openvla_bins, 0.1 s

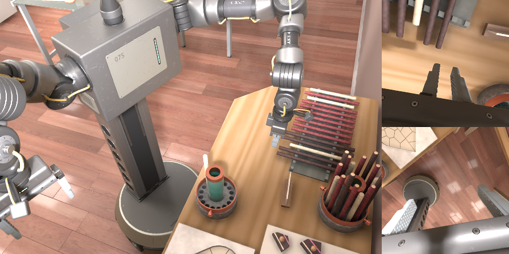R -301 172 656, 10 68 73, -70 57 -44, 110. L 304 51 1159, 0 71 71, -36 66 -66, 21. Base. Camera 1813, -10 -68 -73

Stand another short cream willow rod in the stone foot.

128 128 128 128 128 128 255 139 127 135 124 141 119 48 128 128 128
